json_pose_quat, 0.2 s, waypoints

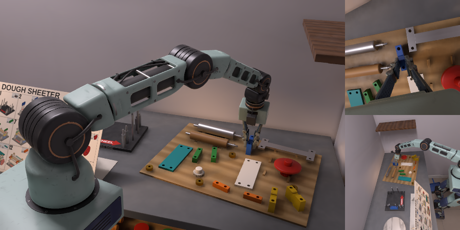R 754 -212 851, 26 4 -97, 11 -99 -1, 17. Base. Camera -392 -474 1509, 80 41 -44, 47 -88 2
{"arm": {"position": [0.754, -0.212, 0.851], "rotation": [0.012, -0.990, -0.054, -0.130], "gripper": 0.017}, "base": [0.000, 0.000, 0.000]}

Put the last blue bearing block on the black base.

{"arm": {"position": [0.754, -0.212, 0.857], "gripper": 0.001}}
